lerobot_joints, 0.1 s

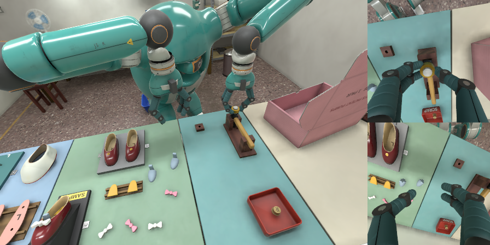R joints 123 89 -69 136 112 -92 -15, 368 -214 181, -1 0 -100, -2 100 0, 50, tips 0 -34 145, 12 33 147, -12 33 146. L joints 144 49 -101 118 -74 67 148, 409 25 107, 1 -1 -100, 56 83 0, 19, tips 0 18 145, 12 -19 146, -12 -18 146. Torso joints 309. Base. Camera 727 -362 507, -65 33 -69, 54 84 -10
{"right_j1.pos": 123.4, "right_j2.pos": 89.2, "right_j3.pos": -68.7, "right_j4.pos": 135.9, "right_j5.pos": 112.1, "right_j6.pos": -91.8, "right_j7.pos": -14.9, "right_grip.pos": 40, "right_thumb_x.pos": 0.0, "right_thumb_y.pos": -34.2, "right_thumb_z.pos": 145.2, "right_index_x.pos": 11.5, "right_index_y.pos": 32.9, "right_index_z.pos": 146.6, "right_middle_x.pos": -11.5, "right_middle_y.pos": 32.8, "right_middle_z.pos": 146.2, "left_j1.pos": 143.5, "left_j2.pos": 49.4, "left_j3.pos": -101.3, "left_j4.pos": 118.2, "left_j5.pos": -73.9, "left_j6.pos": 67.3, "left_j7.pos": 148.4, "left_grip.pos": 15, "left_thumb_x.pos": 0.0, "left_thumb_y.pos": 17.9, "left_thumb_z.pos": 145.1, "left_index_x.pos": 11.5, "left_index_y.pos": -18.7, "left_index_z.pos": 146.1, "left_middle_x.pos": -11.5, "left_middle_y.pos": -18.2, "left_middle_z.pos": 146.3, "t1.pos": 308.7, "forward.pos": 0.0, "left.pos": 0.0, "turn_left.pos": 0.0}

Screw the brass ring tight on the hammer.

{"right_j1.pos": 123.4, "right_j2.pos": 89.2, "right_j3.pos": -68.8, "right_j4.pos": 135.8, "right_j5.pos": 112.1, "right_j6.pos": -91.8, "right_j7.pos": -14.9, "right_grip.pos": 40, "right_thumb_x.pos": 0.0, "right_thumb_y.pos": -34.3, "right_thumb_z.pos": 145.2, "right_index_x.pos": 11.5, "right_index_y.pos": 33.1, "right_index_z.pos": 146.6, "right_middle_x.pos": -11.5, "right_middle_y.pos": 33.4, "right_middle_z.pos": 146.1, "left_j1.pos": 141.0, "left_j2.pos": 49.5, "left_j3.pos": -98.4, "left_j4.pos": 118.0, "left_j5.pos": -75.5, "left_j6.pos": 69.6, "left_j7.pos": 120.7, "left_grip.pos": 3, "left_thumb_x.pos": 0.0, "left_thumb_y.pos": -1.0, "left_thumb_z.pos": 137.1, "left_index_x.pos": 11.5, "left_index_y.pos": -1.7, "left_index_z.pos": 140.1, "left_middle_x.pos": -11.5, "left_middle_y.pos": -4.3, "left_middle_z.pos": 142.2, "t1.pos": 308.6, "forward.pos": 0.0, "left.pos": 0.0, "turn_left.pos": 0.0}
